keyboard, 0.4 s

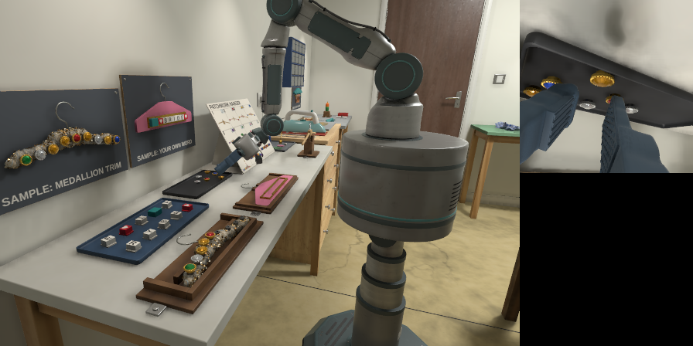R -145 309 1073, -76 65 -11, 2 -14 -99, 26. Base. Camera 350, 0 29 96, 100 0 0

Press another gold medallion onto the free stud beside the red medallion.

> a1 f13 s2
